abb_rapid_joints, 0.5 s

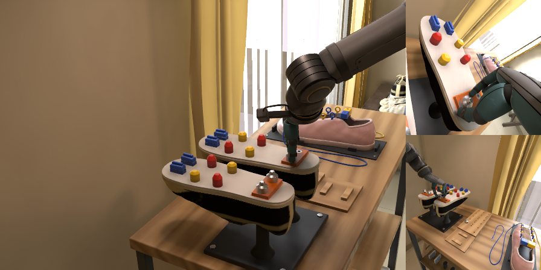R joints -21 18 6 101 -43 66 107, 481 94 180, -1 0 -100, 50 -87 0, 16, tips 15 20 105, 13 58 105, 6 38 53. Torso joints 583. Base. Camera 169 876 612, 50 -76 -42, -85 -53 -6
MoveAbsJ [-21.5,18.2,5.7,101.4,-43.0,65.8,107.0], vmax, fine, tool0;
g_MoveTo 15.5;
Set_thumb [15.0,20.0,104.6];
Set_index [12.6,58.5,105.2];
Set_middle [5.6,37.8,52.8];
Set_torso [583.0];
Set_base [0.0,0.0,0.0];

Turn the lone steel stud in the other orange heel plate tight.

MoveAbsJ [-6.6,3.0,7.7,120.9,-22.6,21.5,31.5], vmax, fine, tool0;
g_MoveTo 16.1;
Set_thumb [12.9,19.4,104.6];
Set_index [12.6,59.3,105.2];
Set_middle [5.6,36.6,61.6];
Set_base [0.1,0.0,0.0];
